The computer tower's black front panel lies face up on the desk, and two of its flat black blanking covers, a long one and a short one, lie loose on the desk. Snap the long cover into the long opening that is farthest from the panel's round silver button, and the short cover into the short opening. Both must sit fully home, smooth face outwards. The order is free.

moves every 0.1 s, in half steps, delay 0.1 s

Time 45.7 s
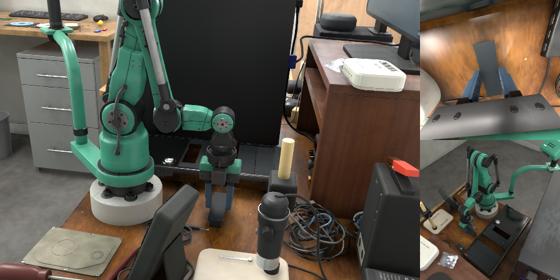C525 R511615422500600500599500486030

hold
R500482500
R502462501
R499446502
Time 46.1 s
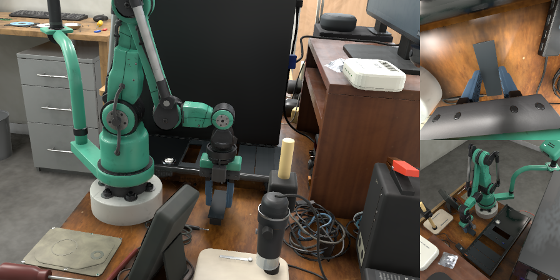C525 R511613422500600500599499486029

R499438502
R493438521
R482452554
R474470577
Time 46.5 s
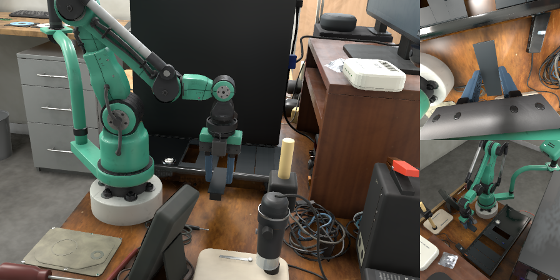C525 R510600425501600499599499486029

R469488590
R467498594501500503500
R469500595
R469500595
